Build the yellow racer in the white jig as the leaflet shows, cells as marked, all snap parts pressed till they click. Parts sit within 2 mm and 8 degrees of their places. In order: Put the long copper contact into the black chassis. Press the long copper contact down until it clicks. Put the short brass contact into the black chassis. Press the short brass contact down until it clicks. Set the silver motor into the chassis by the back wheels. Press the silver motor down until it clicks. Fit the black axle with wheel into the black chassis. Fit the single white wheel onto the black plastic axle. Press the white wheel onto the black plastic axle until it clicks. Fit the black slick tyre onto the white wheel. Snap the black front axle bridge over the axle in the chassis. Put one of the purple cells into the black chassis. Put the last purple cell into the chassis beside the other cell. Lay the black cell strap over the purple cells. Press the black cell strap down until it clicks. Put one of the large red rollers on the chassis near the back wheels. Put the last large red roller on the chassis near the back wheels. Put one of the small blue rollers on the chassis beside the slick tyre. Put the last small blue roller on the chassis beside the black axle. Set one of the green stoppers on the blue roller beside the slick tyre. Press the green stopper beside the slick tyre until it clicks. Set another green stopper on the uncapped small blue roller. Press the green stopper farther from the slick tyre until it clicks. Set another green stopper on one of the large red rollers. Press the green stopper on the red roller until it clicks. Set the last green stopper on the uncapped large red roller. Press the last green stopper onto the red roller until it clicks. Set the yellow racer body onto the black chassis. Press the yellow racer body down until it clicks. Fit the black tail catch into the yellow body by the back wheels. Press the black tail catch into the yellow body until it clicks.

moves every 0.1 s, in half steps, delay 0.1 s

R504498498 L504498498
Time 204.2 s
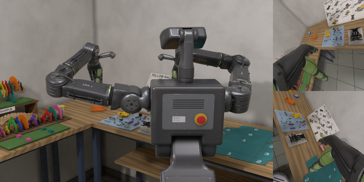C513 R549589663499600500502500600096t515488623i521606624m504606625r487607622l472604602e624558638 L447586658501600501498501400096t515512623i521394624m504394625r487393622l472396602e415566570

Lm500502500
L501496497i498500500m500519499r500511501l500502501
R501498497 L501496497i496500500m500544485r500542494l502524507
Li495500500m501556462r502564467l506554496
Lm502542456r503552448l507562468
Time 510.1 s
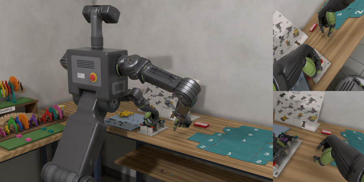C513 R555652676473585544567484573017t515524624i515570625m507544574r490540566l479539560e550574574 L519651680501600500413501451000t518464606i519445608m506456567r490459560l479459554e444616724

Lt500502500i500498500
Lt500503500i500497500
Li500496500
Lt499500500i499496500m500500502r500500502l500501502
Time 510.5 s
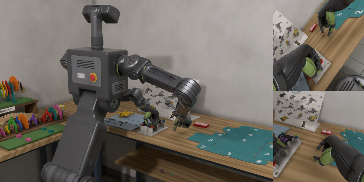C513 R555652676473585544567484573017t515524624i515570625m507544574r490540566l479539560e550574574 L519651680501600500413501451001t518466606i519444608m506456567r490459560l479459554e444616724

L498498501m500500505r500502503l500502503
Lm500500506r500502503
L496498502t500499500m500500502r500501503l501501503
Lm500500502
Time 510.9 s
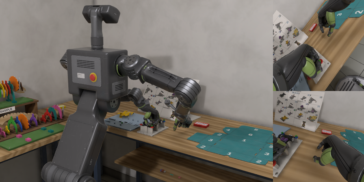C513 R555652676473585544567484573017t515524624i515570625m507544574r490540566l479539560e550574574 L519651680501600500413501451003t517466606i518440608m506457572r490461563l478461557e444616724

L496498500m500500502
Lr500499501l500500501
Lr500499501
hold
Lr500500501
Lt500496500i501506500
L498498501
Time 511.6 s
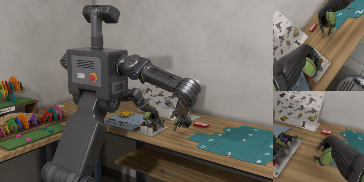C513 R555652676473585544567484573017t515524624i515570625m507544574r490540566l479539560e550574574 L518651680501600500413501451002t517465606i518440608m506457574r490460566l479461559e444616724

hold
Lt500502500i500501499
Lt501494495i501508494m500500498r500500499l500499499
Lt502491494i502510494m500500497r500500497l500499498
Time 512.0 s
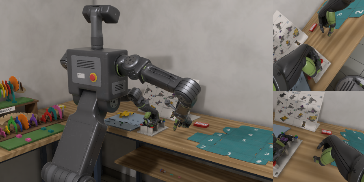C513 R555652676473585544567484573017t515524624i515570625m507544574r490540566l479539560e550574574 L519651680501600500413501451000t517463607i519444609m506457574r490460566l479461559e444616724

Lt501490494i502511494m500500497l501500497
Lt501489494m500500497r500500497l501500497
L497502499t501488494i501512493m500500497r500500497
L497506499t502488493i499512492m500500497l500499498
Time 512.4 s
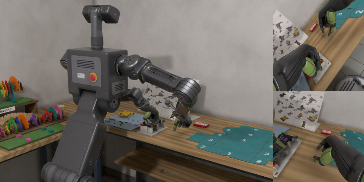C513 R555652676473586544567484573017t515524624i515570625m507544574r490540566l479539560e550574574 L519651681501600500413501451000t517464606i522445608m506457571r490460563l479461556e444616725

L497510499t504487493i500513492m500500497r500499498
L496514502
L496518502t504485492i502514492m500499498r499499498l500499499
L496522500e491512491
